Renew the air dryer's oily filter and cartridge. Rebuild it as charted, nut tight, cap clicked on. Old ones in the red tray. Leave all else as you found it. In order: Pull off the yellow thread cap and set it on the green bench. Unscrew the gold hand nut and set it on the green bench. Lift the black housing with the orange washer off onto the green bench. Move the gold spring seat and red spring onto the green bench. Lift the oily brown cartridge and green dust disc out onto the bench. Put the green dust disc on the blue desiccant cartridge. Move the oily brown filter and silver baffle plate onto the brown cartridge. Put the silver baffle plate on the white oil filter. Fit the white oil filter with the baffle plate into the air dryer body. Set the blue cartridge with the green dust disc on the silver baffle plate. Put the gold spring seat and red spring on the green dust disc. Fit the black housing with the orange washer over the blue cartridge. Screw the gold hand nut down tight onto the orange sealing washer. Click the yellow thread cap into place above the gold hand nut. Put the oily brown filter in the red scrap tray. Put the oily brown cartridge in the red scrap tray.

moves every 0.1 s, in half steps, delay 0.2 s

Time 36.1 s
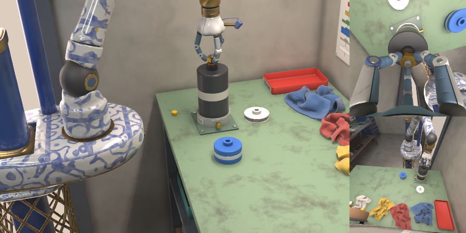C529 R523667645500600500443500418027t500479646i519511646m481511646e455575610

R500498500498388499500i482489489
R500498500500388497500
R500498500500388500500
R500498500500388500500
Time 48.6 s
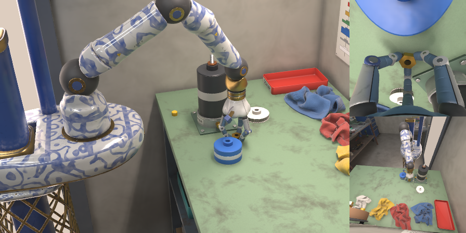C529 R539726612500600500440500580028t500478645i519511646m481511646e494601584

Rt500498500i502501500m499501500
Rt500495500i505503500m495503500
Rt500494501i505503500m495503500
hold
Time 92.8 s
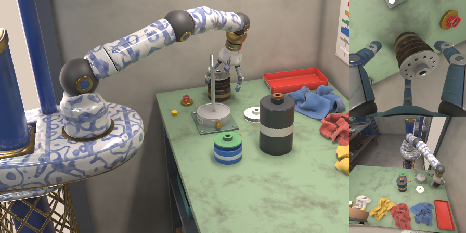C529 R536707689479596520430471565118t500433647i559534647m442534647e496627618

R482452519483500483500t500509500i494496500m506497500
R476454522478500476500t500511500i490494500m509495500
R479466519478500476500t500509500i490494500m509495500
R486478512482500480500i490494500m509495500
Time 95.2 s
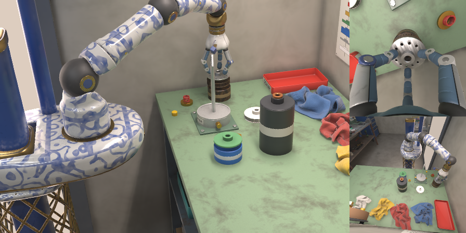C529 R531700693500600500427500569047t500469646i528516646m473516646e485617629

Rt500511500i491495500m510494500
Rt500510500i491495500m510495500
R500502500t500502499i497498499m504498499
Rt500506497i492495496m508495496
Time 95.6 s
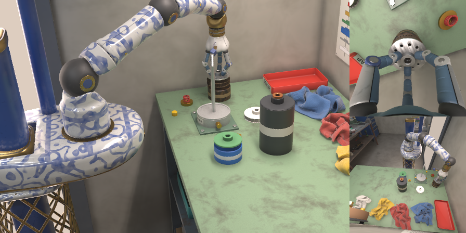C529 R531702693500600500427500569032t500477647i521512646m479512647e485618629

Rt500511494i486492492m514492491
R502494497m514492492
R509480491
R526474477
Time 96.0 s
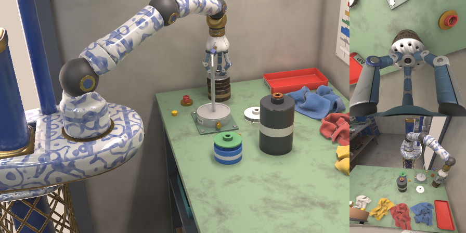C529 R531702693500600500427500568026t500479646i519511646m482510646e485618629

R546480457
R562490441
R568502433
R565514431
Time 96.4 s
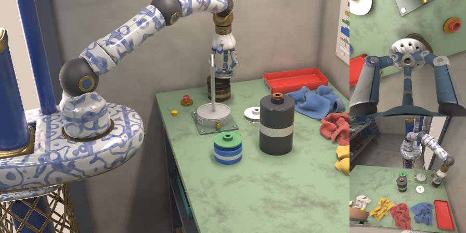C529 R538698687500600500427500568026t500479646i519511645m482510645e487616626

R560524430
R559528432
R561528433
R555526441
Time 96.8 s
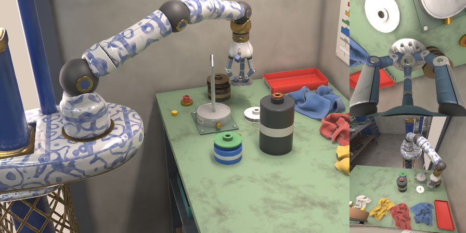C529 R552702672500600500427500568026t500479646i519511645m482510645e493619618

R547520455
R531512471
hold
R501500498
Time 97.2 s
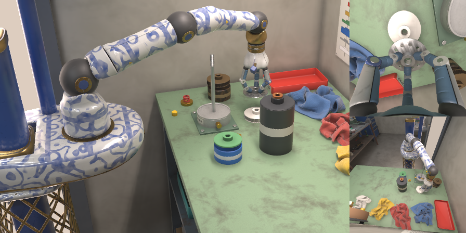C529 R563707660499600500427500568026t500479646i519511645m482510645e498626613

hold
hold
R496502485
R493506468
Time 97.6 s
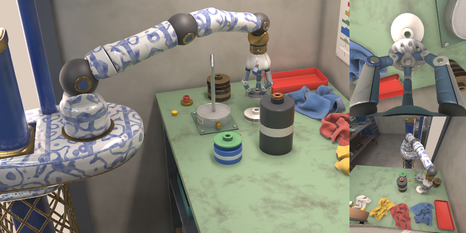C529 R564707659500600500427500568026t500479646i519511645m482510645e499628613

R491508457i487492493m512492493
R491514457
R495524469
R497530483
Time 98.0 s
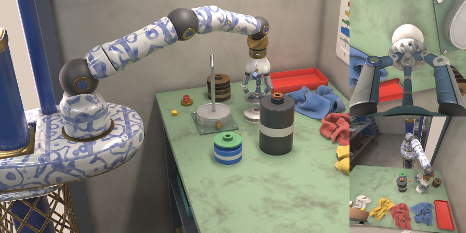C529 R562709653500600500427500568026t500479646i519511645m482510645e499622608

R497530493
R498524499
R500512500
hold
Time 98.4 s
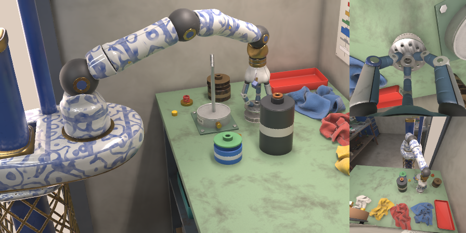C529 R561715649500600500427500568026t500479646i518511645m482510645e500622605

hold
Rt500511495i488491494m513493494
hold
R498502499
R498504499t500508497i491493496m510494496
R498504499t500503499i497498499m503498499
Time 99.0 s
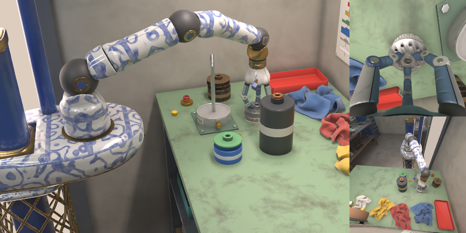C529 R562716649500600500427500568026t500479646i519511645m482510645e500623605

Rt500499500i500501500m499500500
R500500500t500499500i501501500
R500500500t500498500i501501500m499501500
Rt500498499i502501499m498501499
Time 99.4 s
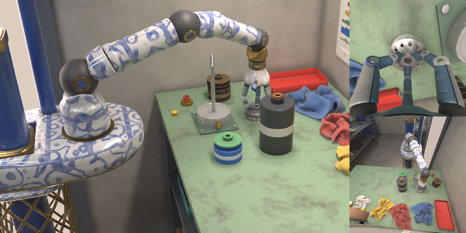C529 R561717649500600500427500568028t500478646i519511646m481510646e500623605

Rt500494500i505502500m495503500
R500500500t500492500i506503500m493504500
Rm494504501
Ri504502501
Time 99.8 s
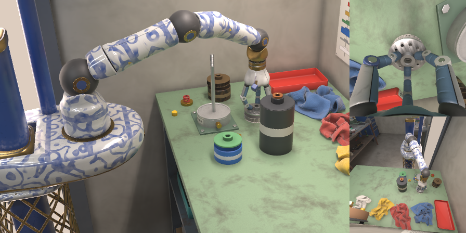C529 R561717649500600500427500568033t500475646i522513645m479512645e500623605

R500484497500498500500
R500464497500492500500t500498501i502502501m498501501
R509462491500488500500t500493500i507504500m494504500
R522472484500484500500t500487500i511507500m489507500
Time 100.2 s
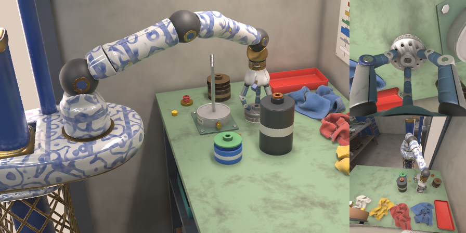C529 R561716649500600500427500568046t500469646i527515646m473515646e500622605

R528486481500482500500t500483500i515508500m485509500
R527498483500482500500t500482500i516509500m484510500
R519502491500488500500t500482500i517510500m483510500
Rt500482500i517510500m483510500
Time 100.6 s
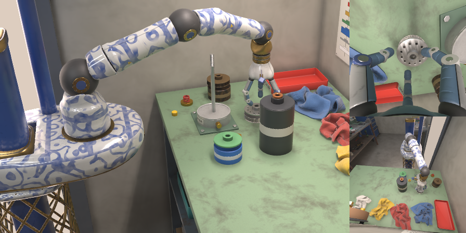C529 R565710646500600500420500559069t500457646i536521647m464521647e501622603

hold
R498500499
hold
hold
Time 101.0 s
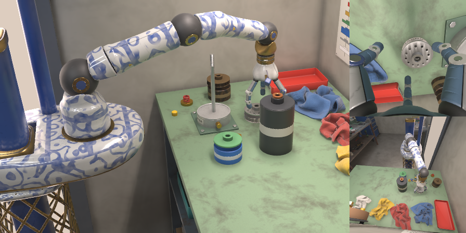C529 R567711645500600500416500555113t500435647i556532647m444532647e502625603

hold
R500514500
R500528500
R500536500
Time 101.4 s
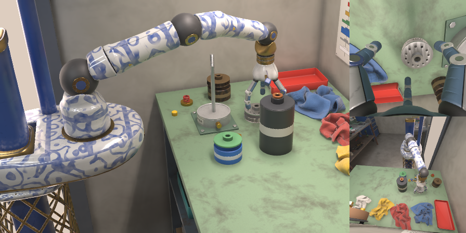C529 R567711645500600500417500555117t500433647i558533647m442534647e502625603

R500534500
R500534500
R500536500
R500532500
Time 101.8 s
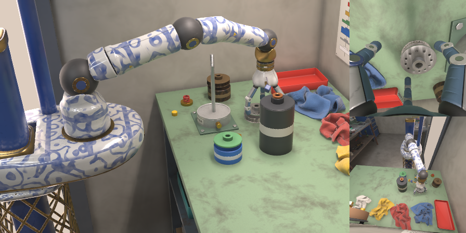C529 R567718645500600500417500555117t500433647i558533647m442534647e502629604

R500526500t500505500i498499500m501499500
R500516500t500510500i493496500m506496500
R500508500t500513500i490494500m509494500
R499502502t500509500i490494500m510494500
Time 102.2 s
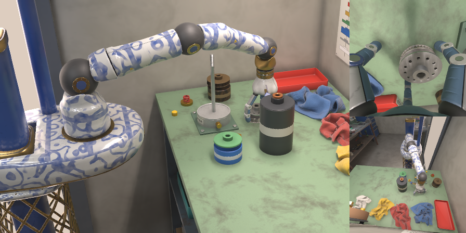C529 R567724645500600500417500555117t500434647i558533647m442534647e503633604

R499500502i490494500m510495500
Rt500502500i501501500m499501500
R497500500t500503500
Rt500505500
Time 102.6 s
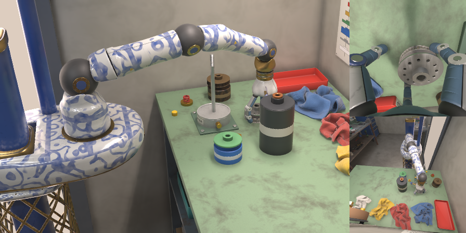C529 R567726645500600500416500555097t500446647i550528647m449528647e503634605

R497500500t500497500i494498500m506498500
Rt500498500i490495500m510495500
hold
Rt500503500i489495500m511495500
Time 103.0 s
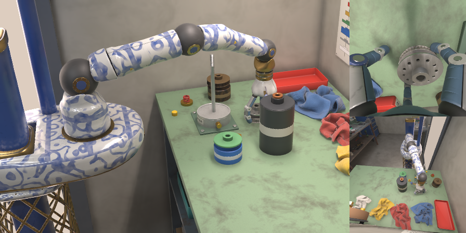C529 R567726646500600500416500555097t500450647i552529647m448529647e503633604

hold
hold
hold
hold
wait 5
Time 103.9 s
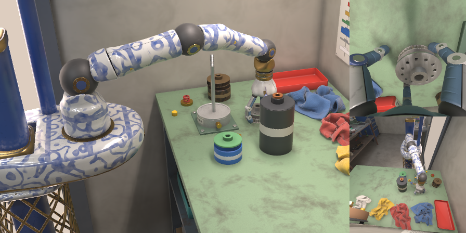C529 R567726646500600500417500555092t500450647i550525647m449526647e503633604

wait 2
R499468502
R497434500500502500500
R494406501500504500500
R492394501500504500500
R487392501500504500500
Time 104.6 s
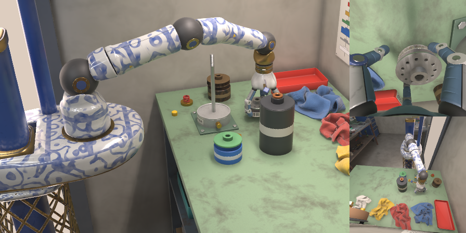C529 R566717646500600500417500556092t500450647i550525647m450526647e502628604

R481392499
R478392499500504500500
R474394499
R467396498500504503500e471444482
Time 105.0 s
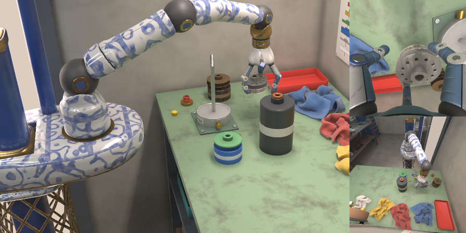C529 R563693646501600500419501558092t500450647i550525647m450526647e498614602

R459398495500504503500
R451402492499504502500
R443408491499504502500
R431418490500504503500
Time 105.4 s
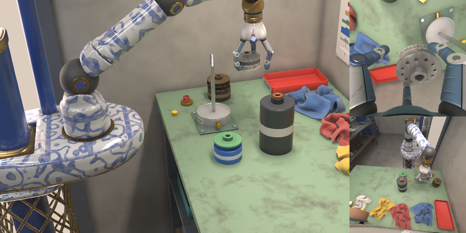C529 R557674645501600500420500560092t500450647i550525647m450525647e491600598

R422430488500506503500
R414454485499508502500
R413478487499508502500
R431502490500508503500
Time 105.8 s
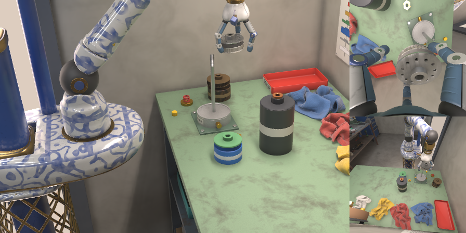C529 R541655643501600500423500564092t500450647i550525647m450525647e479585593

R453518493500508503500
R478518496
R494506498500502500500
hold
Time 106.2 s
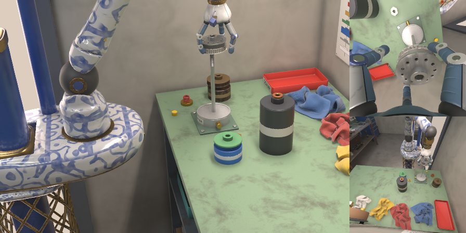C529 R527656641500600500427500568092t500450647i550525647m450525647e467575589

hold
hold
R500500500
R497506500
R496512502
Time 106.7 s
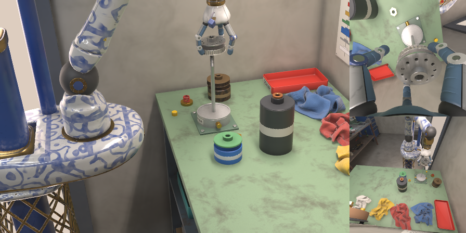C529 R527656641501600500427500569092t500450647i550525647m450525647e466575589

R496520502
R497526500
R500530500
R501532498
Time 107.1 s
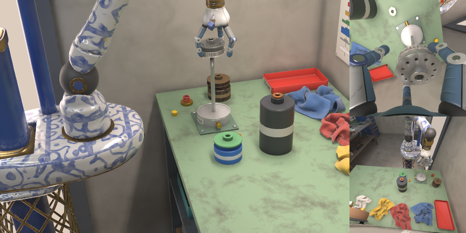C529 R527659641501600500427500569092t500450647i550525647m450525647e467575589

R500534500
R500534500502500501500
R500536500505500506500
R501540498511500513500
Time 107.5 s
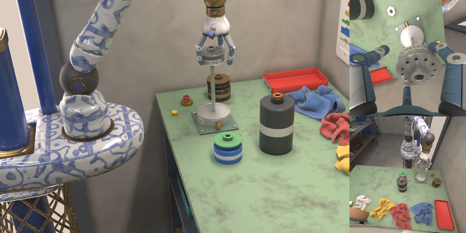C529 R527666641501600500427500569092t500450647i550525647m450525647e469577589

R502552497519500518500
R505564496522500524500
R503562495522500524500
R502554497519500518500
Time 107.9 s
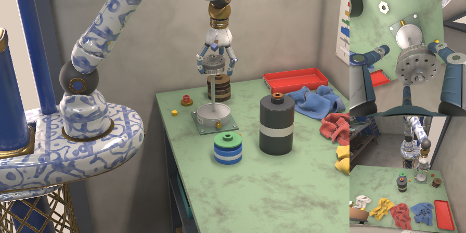C529 R527674641494600505428492568092t500450647i549525647m449525647e475581587

R501552498512500511500
R501558498
R501570498
R501580498
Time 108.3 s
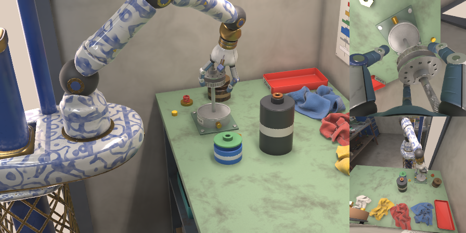C529 R527687641479596520431471566092t500450647i549525647m449525647e485590582

R500584500
R501582498
R501564498
R500544500
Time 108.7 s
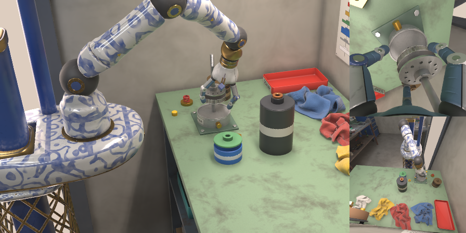C529 R527706641477595521431469565092t500450647i549525647m449525647e492598583

R500522500t500496500i494500500m506500500
R501508498t500489500i502505500m499505500
R501502498t500485500i508508500m493508500
Rt500487500i509508500m493508500
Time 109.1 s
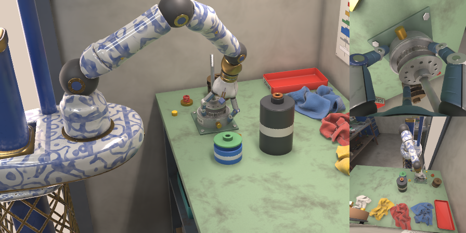C529 R527716641478595521431470565093t500449647i549525647m449525647e496604585

Ri510507499m492507499
Ri510506499m497502500
Ri504503499m499500500
R500500500i499500500
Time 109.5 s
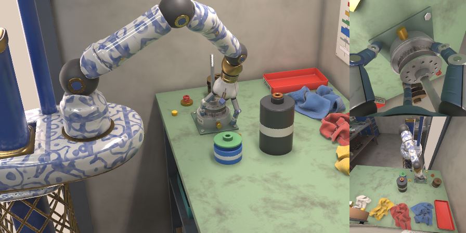C529 R527717641478595521431470565112t500435647i553531647m444533647e496604585

R500494500i498498500
R500468500
R500442497i499499500
R505440486
